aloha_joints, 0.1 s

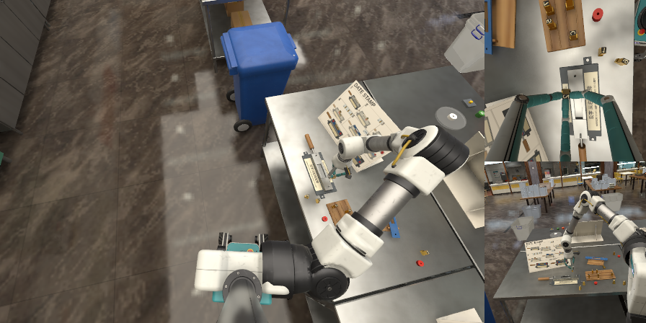R joints -50 145 -10 96 -48 29 120, 465 -466 959, -1 -17 -99, 37 91 -16, 8, tips 0 -12 199, 13 8 199, -3 2 199. Torso joints 493. Base. Camera 38 -7 1996, 42 2 -91, 4 -100 0
[-0.880, 2.530, -0.178, 1.674, -0.830, 0.512, 2.089, 0.05, 0.000, -0.012, 0.199, 0.013, 0.008, 0.199, -0.003, 0.002, 0.199, 0.493, 0.000, 0.000, 0.000]

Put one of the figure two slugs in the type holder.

[-0.997, 2.544, -0.027, 1.612, -0.966, 0.557, 2.157, 0.00, 0.000, -0.005, 0.197, 0.002, 0.000, 0.195, 0.004, -0.001, 0.196, 0.493, 0.000, 0.000, 0.000]
